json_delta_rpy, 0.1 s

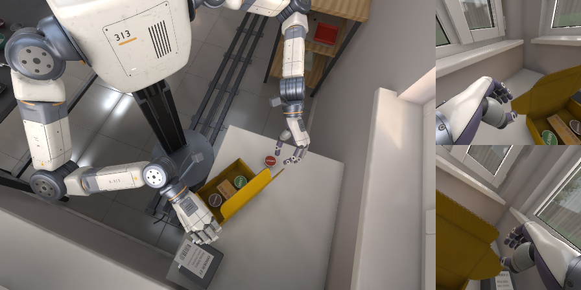R 563 -99 243, 46 10 -88, 88 6 47, 26, tips 15 26 125, 21 67 125, 4 68 125, -13 68 122, -27 70 109. L 513 219 227, 17 -53 -83, -98 -6 -16, 26, tips 15 -26 124, 21 -67 125, 4 -67 125, -13 -68 121, -28 -70 109. Base. Camera 609 -113 923, -33 23 -91, 57 82 0

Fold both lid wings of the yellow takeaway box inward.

{"right": {"position": {"x": 1.7, "y": -4.8, "z": -1.4}, "rotation": {"roll": 1.6, "pitch": 3.7, "yaw": 0.8}}, "left": {"position": {"x": 8.2, "y": 2.3, "z": -1.7}, "rotation": {"roll": -0.7, "pitch": 2.5, "yaw": 0.1}}}
